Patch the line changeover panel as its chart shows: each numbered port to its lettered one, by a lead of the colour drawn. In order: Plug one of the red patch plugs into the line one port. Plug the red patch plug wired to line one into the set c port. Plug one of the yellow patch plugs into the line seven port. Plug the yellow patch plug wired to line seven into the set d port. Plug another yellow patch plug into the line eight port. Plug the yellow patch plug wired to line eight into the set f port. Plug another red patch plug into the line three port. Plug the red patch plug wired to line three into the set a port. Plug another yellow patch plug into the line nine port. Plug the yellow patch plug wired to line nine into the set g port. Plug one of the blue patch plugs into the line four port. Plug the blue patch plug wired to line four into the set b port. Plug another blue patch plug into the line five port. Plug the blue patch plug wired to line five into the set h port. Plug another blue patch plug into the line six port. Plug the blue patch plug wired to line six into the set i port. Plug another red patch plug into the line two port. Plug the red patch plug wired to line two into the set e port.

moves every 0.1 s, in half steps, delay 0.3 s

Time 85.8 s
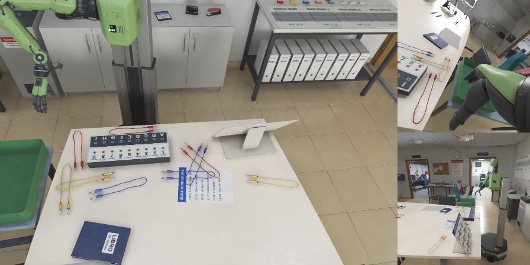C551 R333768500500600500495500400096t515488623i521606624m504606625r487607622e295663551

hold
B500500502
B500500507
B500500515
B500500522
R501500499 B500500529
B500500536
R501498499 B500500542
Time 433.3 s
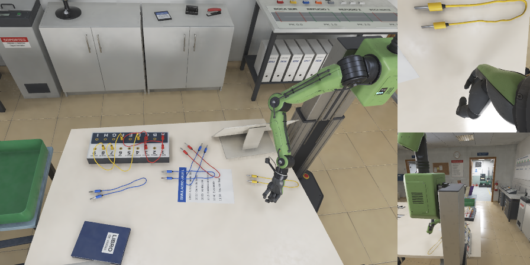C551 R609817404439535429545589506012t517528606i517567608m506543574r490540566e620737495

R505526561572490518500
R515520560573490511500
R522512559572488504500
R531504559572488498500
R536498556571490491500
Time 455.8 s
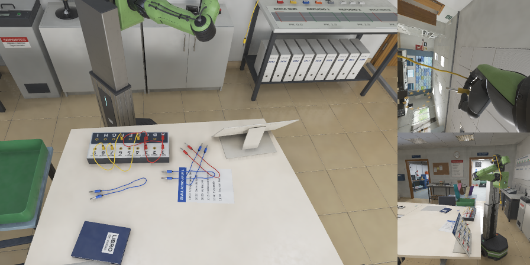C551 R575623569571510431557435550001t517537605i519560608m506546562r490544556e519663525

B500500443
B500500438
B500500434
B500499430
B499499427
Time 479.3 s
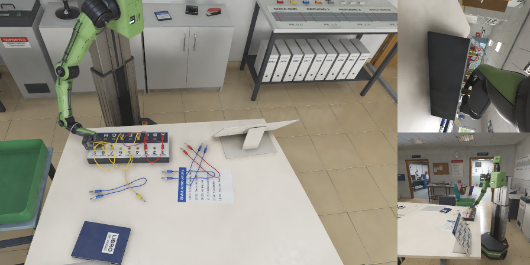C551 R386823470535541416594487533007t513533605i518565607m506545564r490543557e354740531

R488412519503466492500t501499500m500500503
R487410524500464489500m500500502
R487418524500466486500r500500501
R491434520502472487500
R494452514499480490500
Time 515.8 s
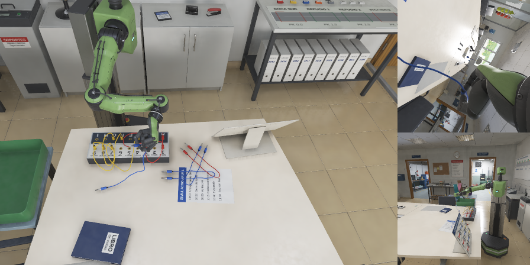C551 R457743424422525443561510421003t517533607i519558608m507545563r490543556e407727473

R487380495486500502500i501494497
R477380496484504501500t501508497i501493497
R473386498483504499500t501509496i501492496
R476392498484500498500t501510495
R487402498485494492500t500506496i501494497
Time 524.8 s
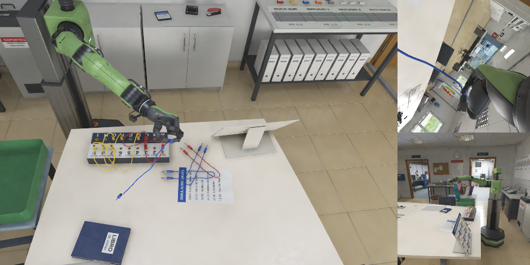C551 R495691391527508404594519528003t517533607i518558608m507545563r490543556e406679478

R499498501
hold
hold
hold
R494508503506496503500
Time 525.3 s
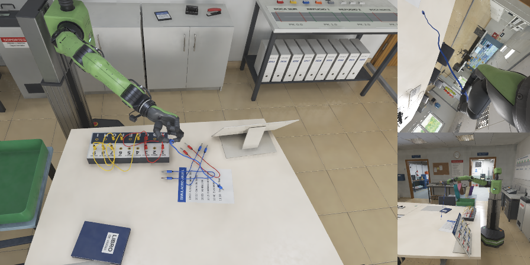C551 R495691390527508404594519528003t517533607i518558608m507545563r490543556e406679478

R487516504511494509500
R481522504517490512500
R479526506521488513500
R473534512525486515500
R466542516526484516500
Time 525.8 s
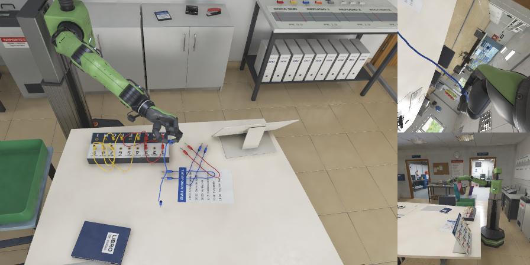C551 R494693391529513405593520531003t517533607i518558608m507545563r490543556e405678478

R457552518531482518500i501494497
R450560520533480518500t500508496i501493496
R444568522533480518500t501509496i502492496
R438574525533480518500t501510495i502491495
R433582525535480517500t501511494i502490494
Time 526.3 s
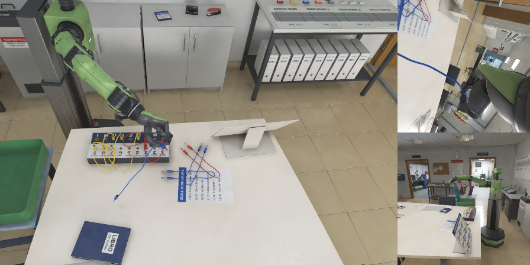C551 R486705394538539416584524549003t517533607i518558608m507545563r490543556e399678474

R427586527535482517500t501512494i501489494
R424590527535482514500i502489494
R423590526534484512500
R421592524531486512500
R421592524529488511500
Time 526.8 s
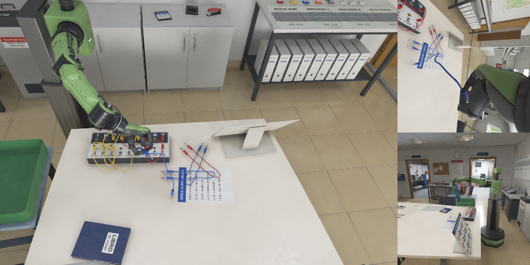C551 R469727402543569442569517570003t517533607i518558608m507545563r490543556e389684467

R421592524528488507500
R420592526525490504500t502510495i500491495
R420592526524492502500t502511494i500490494
R421592524521494502500t501507496i499493496
R420592523517496501500t501505497i500495497
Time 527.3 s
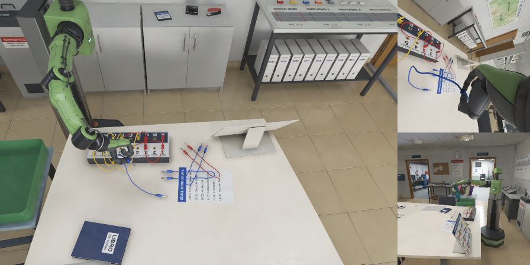C551 R448753409542585469558500581002t517534607i521558608m507545563r490543556e378696461

R420594523514498498500
R420594523511500495500
R421596522507502493500
R424596522503504492500
R426598523499506493500
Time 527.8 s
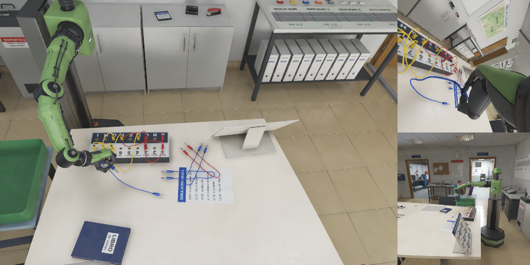C551 R426779416544589488554485583003t517533607i519558608m507545563r490543556e364712458

R430598522493508493500
R434594521490508493500
R443588521488508493500t501506497
R447584520483508494500t501508496i501493496
R454578518483508497500t501506497i501494497
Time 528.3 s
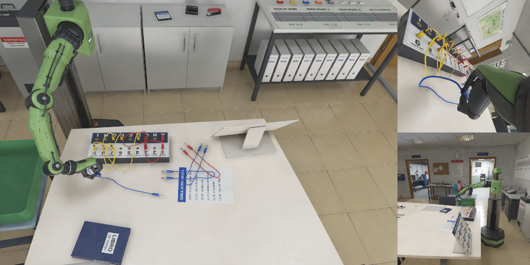C551 R405806422550585487556480580003t517533607i519558608m507545563r490543556e349728461

R463570516483508497500t501507497i501493497
R481560506483512499500t501506497i501494497
R497552494482516501500i500495497
R510538485483516502500t500507497i500494497
R516528482486516502500t500506497i500495497
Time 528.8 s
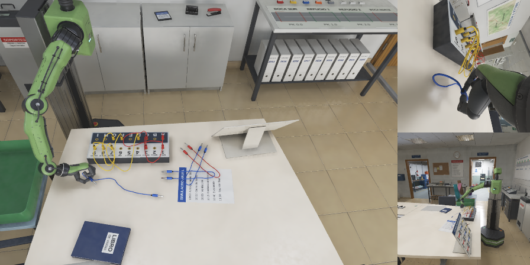C551 R392828427554579471561488578003t518533607i519558608m507545563r490543556e337741468

R516522482489514500500t500507497i501494497
R513520485490512498500t501506497i501495497
R509512492493508498500
R503504497497502500500
hold
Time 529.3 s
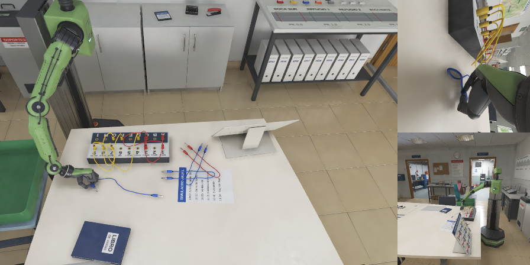C551 R394838423548574453572498570003t517533607i518558608m507545563r490543556e337749472

hold
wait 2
Rt500503499i500497499
Rt499500500i500499500
Rt500498500i500502500
Rt501497500i500503500
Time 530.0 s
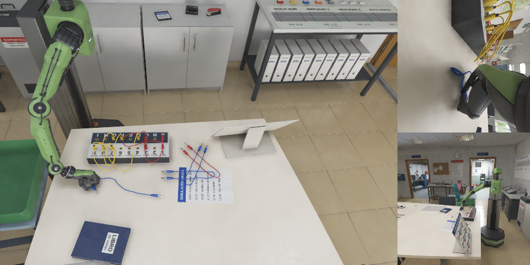C551 R395839421546572449574500567003t518533607i518558608m507545563r490543556e337750473

Rt501496500i500504500
Rt500494500i499507500m500499503r500499502
Rt499497500m500499506r500499505
Rr500499505
Rm500500506r500499506
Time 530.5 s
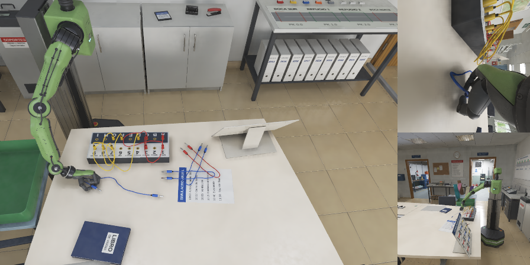C551 R395839421546572449574500567008t518530607i518561608m507545563r490543556e337750473

Rm500500506r500499505
Rt500500499r500499504
hold
hold
Rr500500501
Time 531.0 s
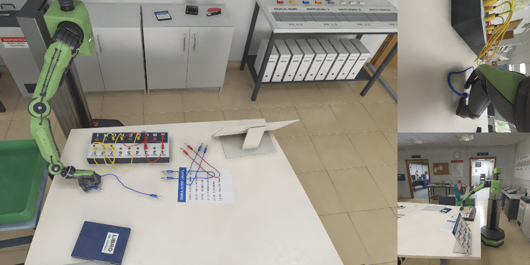C551 R395839421546572449574500567013t517527607i517567608m507544571r490541563e337750473

R500490500503498500500
R501476499506492500500
R503460497508488500500
R504450493511488500500
R507452490510488502500
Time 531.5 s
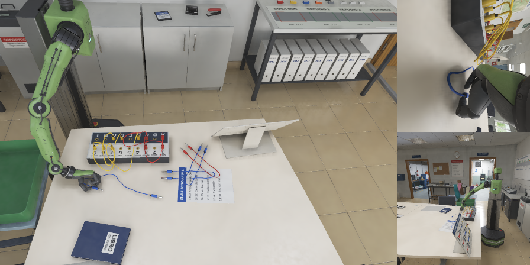C551 R395839421547573450574500568013t517527606i517567608m507544574r490540566e337750473

R507460493507490502500
R506474497506494500500
R501488499
hold
R500500500
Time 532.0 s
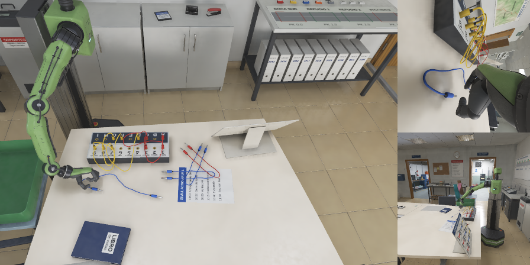C551 R396827420551577461566494575013t517527606i517567608m507544574r490540566e340741468

hold
R500496500
R500482500e500486500
R500470500e500472500
R500468503e500470500
R500480503e499480501
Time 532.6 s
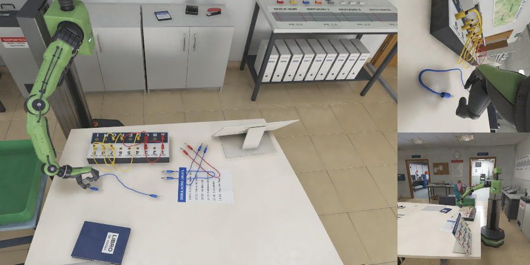C551 R397826420551577462565493575013t517527606i517567608m507544574r490540566e340740467

hold
hold
hold
hold
R500498500
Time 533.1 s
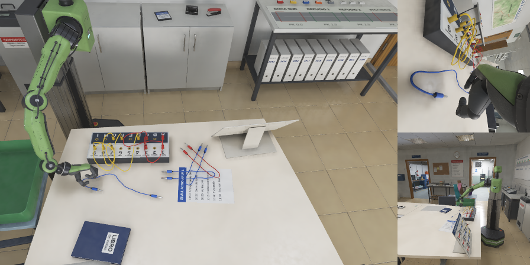C551 R397820420551577462566494575013t517527606i517567608m507544574r490540566e340734467

R499500499504506502500
R497504497510514507500
R497510494519526515500
R496514493526540519500
R493514493530550524500
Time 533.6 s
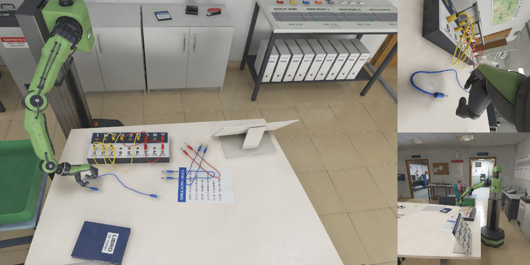C551 R396820420549579463568492573013t517527606i517567608m507544574r490540566e340735467

R493514493532554522500
R493512493530558521500
R493510493529562516500
R493510493526564514500
R495508494524566511500
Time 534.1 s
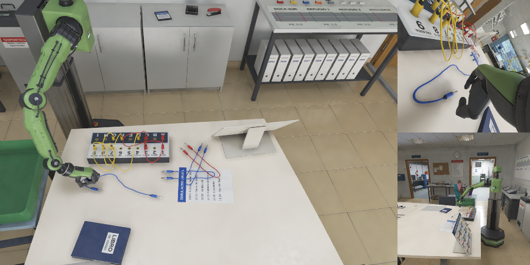C551 R394825418518594472593493536013t517527606i517567608m507544574r490540566e340730465

R497504494521566508500
R497504494520568503500
R497502494516570499500
R497502494513568496500
R497500494510568493500
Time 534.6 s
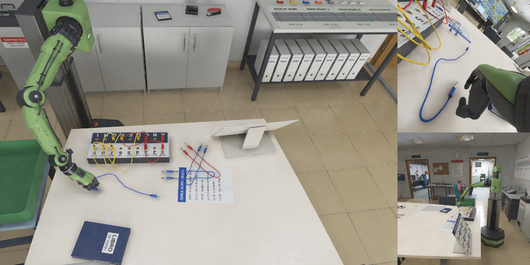C551 R391827417496600492597502475013t517527606i517567608m507544574r490540566e341724463

R496500496510570490500
R493498498507570488500
R489498500503568483500
R483498505502568479500
R476498509501566477500
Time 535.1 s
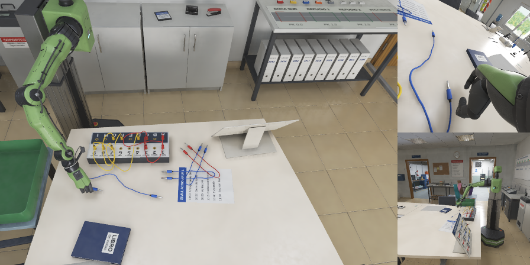C551 R390828416501600505561503421013t517527606i517567608m507544574r490540566e343720462

R468496513501562477500
R463498519499556479500
R465500519499544482500
R470500515499532487500
R478498509499520493500
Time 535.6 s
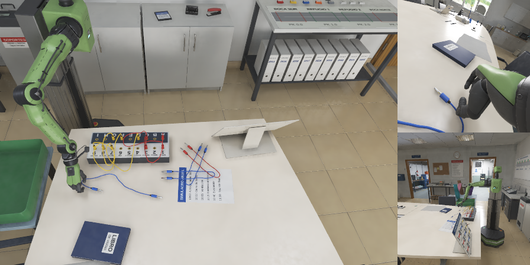C551 R385827418523597499504499400013t517527606i517567608m507544574r490540566e343717461

R489500505
R496500501500502500500
hold
hold
hold
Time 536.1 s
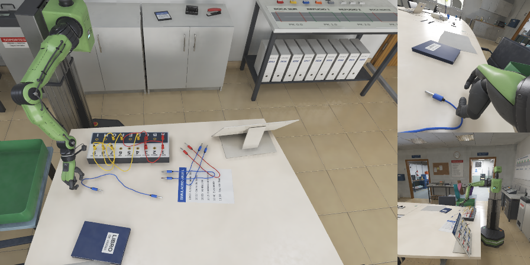C551 R379827420530595493482498402013t517527606i517567608m507544574r490540566e341717461

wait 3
R513508499503502494500
R527518499505502487500
R534524501502502487500
R540528501497500491500
R538528503497500494500
R532522502
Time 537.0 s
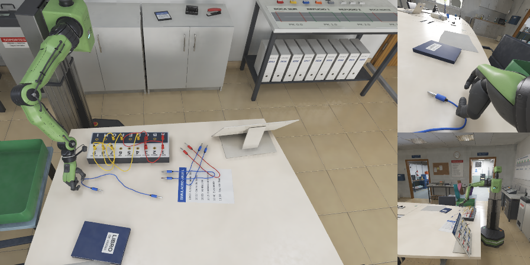C551 R382829420535594494481501402013t517527606i517567608m507544574r490540566e338721463

R527516499499500499500
R521514499499500499500
R517516498
R514518498
R510520499
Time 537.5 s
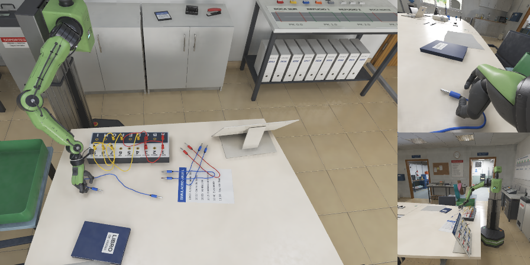C551 R391836421539592492481500402013t517527606i517567608m507544574r490540566e334736470

R507518499
R503512500
hold
hold
Rt500504500i500496500
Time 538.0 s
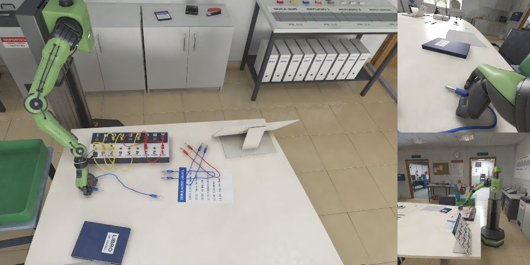C551 R394841420540592492481500402013t517527606i517567608m507544574r490540566e335745474

Ri500495500
Rt500504500
Rt500503500i500495500
Ri500495500
Rt500502500i500495500
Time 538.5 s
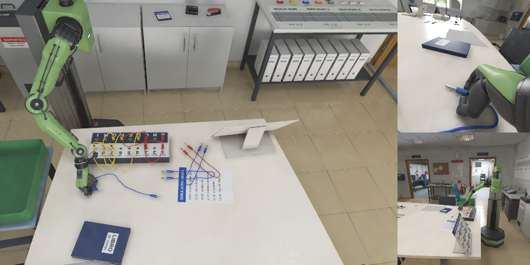C551 R394841420539592492481500402008t517530606i518563608m507544574r490540566e335746475

Rt500503500
Rt500500499i500498499
Rt501502498i501496497m500500498r500500497
Rt501503498m500500497
Rt501505499i501495498m500500497r500500497
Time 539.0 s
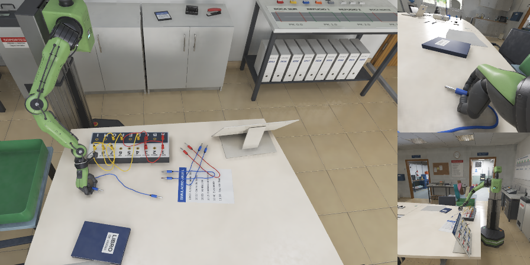C551 R394841420539592492481500402003t517533607i518558608m507544574r490540566e335745474

Rm500500497r500500497
Rm500500497
Rt500504498m500500497r500500497
Rm500500497r500501497
hold
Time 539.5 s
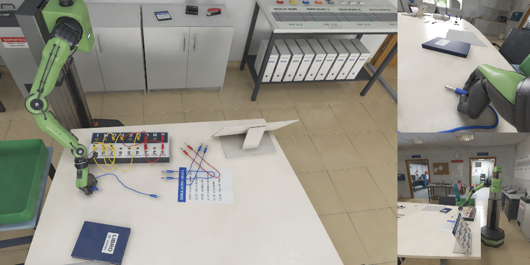C551 R394841420539592492481500402002t518533606i519557608m507544570r490540562e335746474

Rm500500497r500501497
hold
R501500499
Rm500501498r500501499
hold
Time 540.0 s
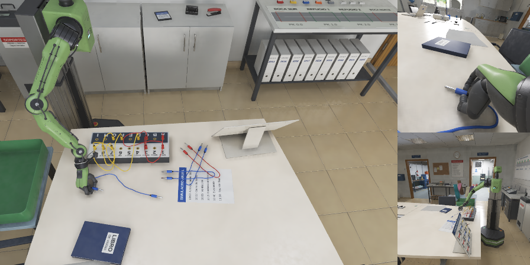C551 R394841420539592492481500402002t518534606i519558608m507544565r490542557e335745474

hold
R500476500499498499500t501508496i502491495m500500501r500500501
R502452496497492500500t502515491i503485490
R511452495501472501500t503520488i504481487
R521466494507450504500r500500499
R524476494510438507500t503520488i504481487m500500499
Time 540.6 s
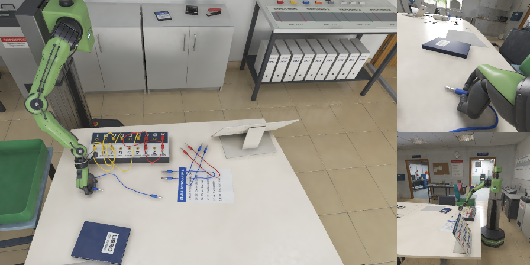C551 R395839420540591492481500402002t518534606i519557608m507545563r490543556e335743473

R521478499508432506500
R515476505508428503500
R512468510507428502500
R509460516507428499500
R508450517504430496500
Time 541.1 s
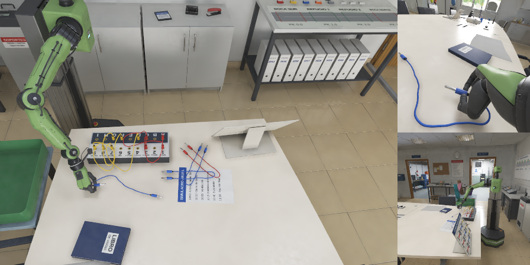C551 R399830420534593515527506404001t518535606i519557607m507545563r490543556e338729465

R505440520504430493500
R502432523505428490500
R502426523503430486500
R499418523503430483500
R498408524503432480500
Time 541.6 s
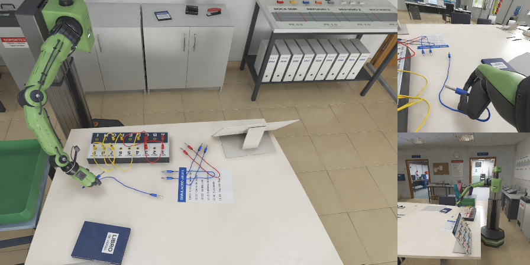C551 R401818424517591537581508442001t518535606i519557607m507545563r490543556e344722462

R495404524502434479500
R492408521502440479500
R491416520502448479500
R491434517503460483500
R493452512503472489500
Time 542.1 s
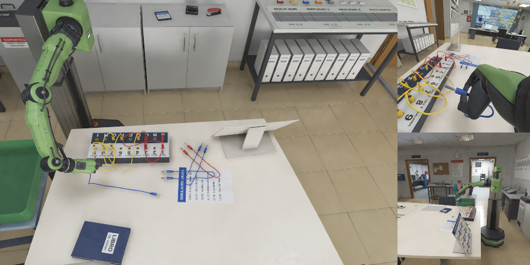C551 R400795430505589545600493504001t518535606i519557607m507545563r490543556e352716460

R495474510503486494500
hold
hold
R500500503500500500500
hold
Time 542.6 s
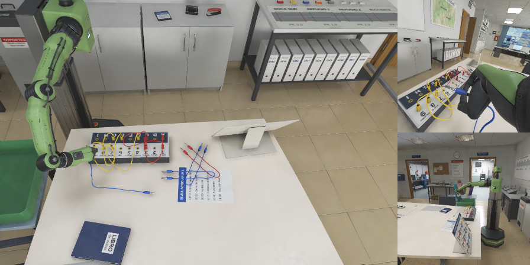C551 R398780433502588547591479536001t518535606i519557607m507545563r490543556e357712459

hold
hold
R500500500
B501500502
B504500512
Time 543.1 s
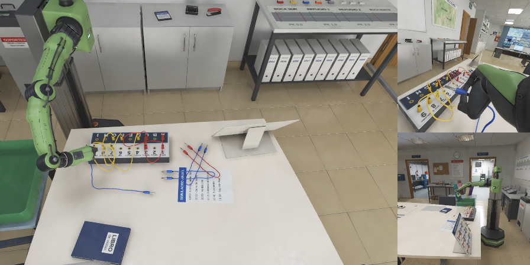C551 R398780433502588547591479536001t518535606i519557607m507545563r490543556e357712459

B510500530
R506498503 B516501547
R510500505 B520501559
R510500505 B522501563
B521501561
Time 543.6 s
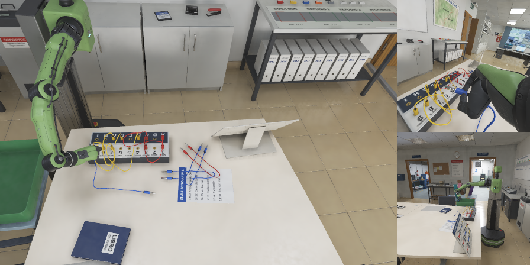C551 R405780436500588547589478540001t518535606i519557607m507545563r490543556e364712460

B518501554
R494498500 B514501540
B508500523
hold
R493498496
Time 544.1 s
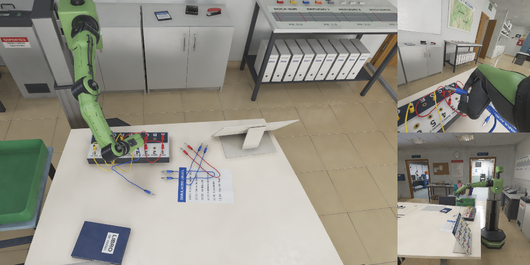C551 R450780456489588546578479559001t518535606i519557607m507545563r490543556e402712469

hold
hold
R503500503
hold
hold
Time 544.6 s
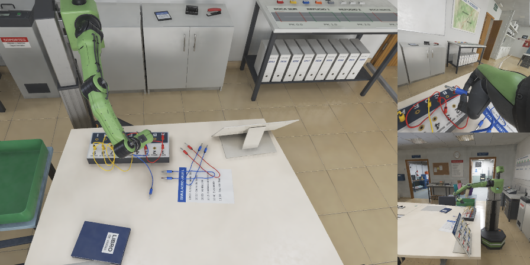C551 R456780460487588546576479562001t518535606i519557607m507545563r490543556e409712472

hold
hold
hold
hold
hold
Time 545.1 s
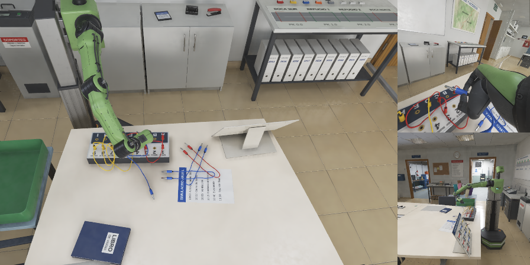C551 R456780460487588546576479562001t518535606i519557607m507545563r490543556e409712472

R496500504499490490500
R494502508496480479500
R493502512494468467500
R491502517494460456500
R492504518493456449500
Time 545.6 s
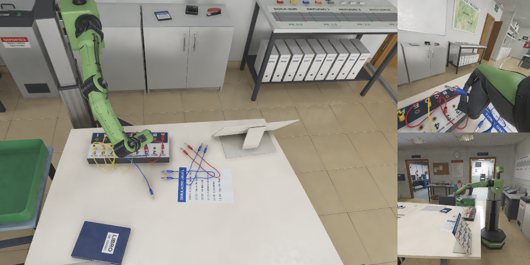C551 R456780460489589545573477564001t518535606i519557607m507545563r490543556e409712472

R492506518495456445500
R492508518495458442500
R497510517493462440500
R498512516493464438500
R497516517492468436500
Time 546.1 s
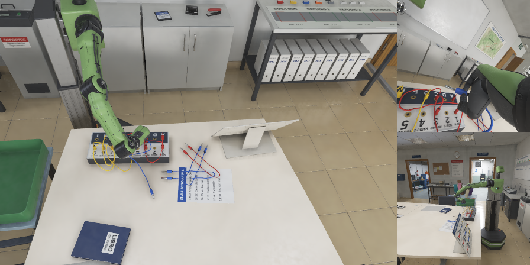C551 R455781464512591540531459586001t518535606i519557607m507545563r490543556e407713472

R494524517491472435500
R494526517491478437500
R495516510494488462500
R498506504498496486500
hold
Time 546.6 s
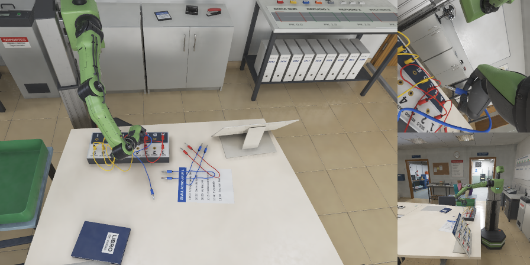C551 R455785469550575543478463590001t518535606i519557607m507545563r490543556e404717471

hold
R500498500
hold
hold
R496512507499498487500
